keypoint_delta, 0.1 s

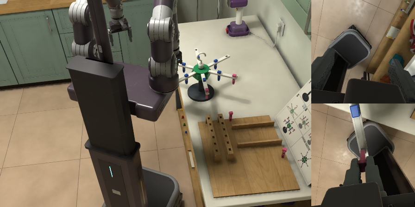R 7 1130 1437, 0 100 0, 56 0 -83, 13. L -269 1090 1695, 0 100 0, 96 0 28, 94. Base. Camera 1363, -5 68 73, 100 7 0

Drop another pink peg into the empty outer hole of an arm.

R500515500508499490494499511 L500500500500500499500500499 B500500500
